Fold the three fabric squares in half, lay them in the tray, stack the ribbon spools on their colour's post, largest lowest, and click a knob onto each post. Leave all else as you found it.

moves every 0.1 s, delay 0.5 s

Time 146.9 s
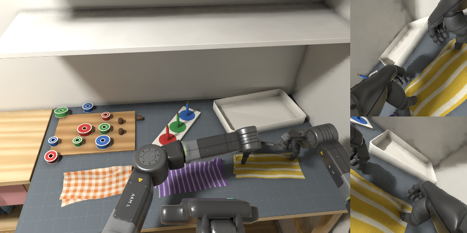C542 R611708431500600500500500600051t515514625i521580625m504580625r487578623l471580610e624672330 L566708426501600501479501402051t515487624i521419625m504421625r487419622l472416609e482666380

R499493499 L499494499
R499488498 L499488498
R498480496 L498480496501500501500
R498477494 L497476494
R498474492 L496475491
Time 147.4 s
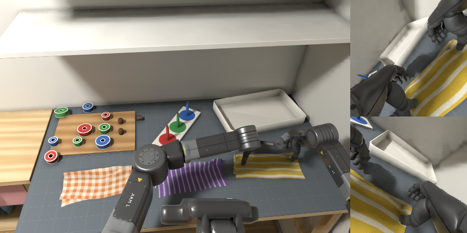C542 R611708431500600500500500600055t515512625i521582625m504581625r487582622l472584609e624672330 L566708426502600500479501402055t515488624i521418626m504418625r487418622l472416609e482666380

R497475489 L495476489
R496476487 L494477487
R496479484 L493478485e495487499
R496480482 L493479482e494487499
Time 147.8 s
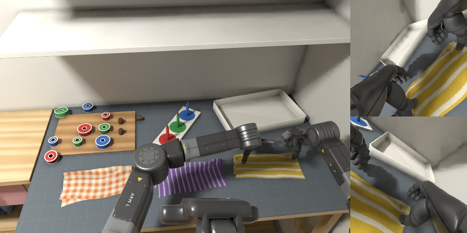C542 R611704430500600500500500600055t515512625i521582625m504581625r487582622l472584609e624669329 L565703425501600501479501402055t515488624i521418626m504418625r487418622l472416609e483663380

R496482481 L492482481e492488499
R495485485 L493487484e495493500
R496490489 L494491489
R497495494 L496495494
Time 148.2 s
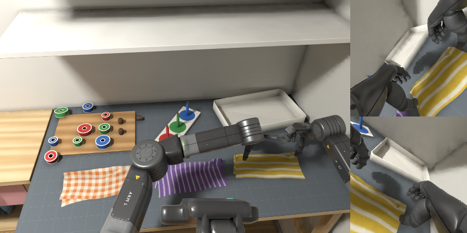C542 R610695426500600500500500600055t515512625i521582625m504581625r487582622l472584609e626666327 L564695421501600501479501402055t515488624i521418626m504418625r487418622l472416609e481659379

hold
hold
L499499499
hold
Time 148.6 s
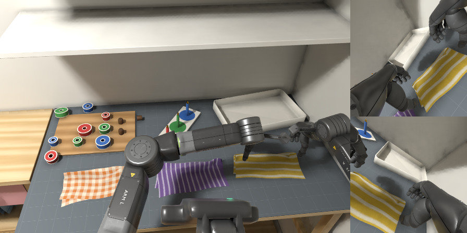C542 R609689420500600500500500600055t515512625i521582625m504581625r487582622l472584609e629664323 L562689415501600501479502402055t515488624i521418626m504418625r487418622l472416609e478655379

R495499499t500506500i500495500m500495500r500495500l500495500 L495499499t500494500i500505500m500505500r500505500l500506500
R487499498l500491500 L487499499
R476499497i500495500m500495500r500495500l500496500 L476499498t500495500i500505500m500505500r500505500l500506500
R465499497t500504500i500495500m500495500r500495500l500496500 L466500497499501500500t500496500i500505500m500505500r500505500l500505500
R458499498t500504500i500495500r500495500 L459500497t500496500i500505500m500504500
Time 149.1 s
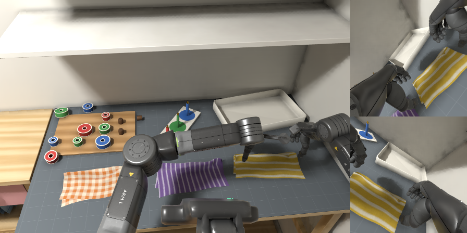C542 R608688419500600500500500600055t515512625i521582625m504581625r487582622l472584609e629664323 L561688414501600501479501402055t515488624i521418626m504418625r487418622l472416609e477655379

R455500498i500499500m500499500 L456500498t500499500i500502500m500501500r500503500
R455500498500499500500t500508499i500497500m500498500 L456500498t500493499i500504499m500502499e459502501
R456501498t500502499i500499500m500499500 L456501498t500499500i500501500m500501500
R456502499t500499500 L456502498499501501500t500494499i500503500m500502500
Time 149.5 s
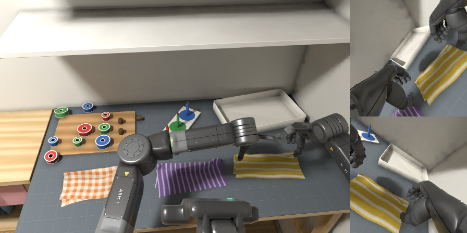C542 R601688419500600500500500600042t515518625i521575625m504575625r487576622l472577610e628663324 L554688414501600501479501402042t515482625i521425626m504425625r487424622l472424609e470656381

R456503499 L456503499t500502500i500499500m500500501
R457503500 L457503500
R457502500 L457503500i500498500
R457503499 L457504499
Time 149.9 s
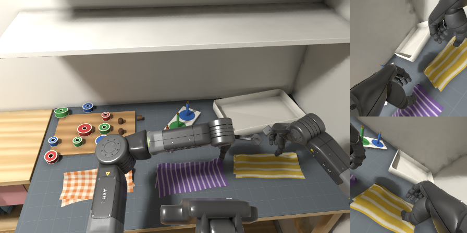C542 R585689418500600500500500600032t515524624i521572625m504572625r487573622l472575610e624662328 L538689414501600501478501402033t515477624i521429625m504428625r487427622l472425609e454657382

R457505500 L457505500e460507488
R457508501 L458507501e461507486
R458511502 L459510502
R459513502 L460512502
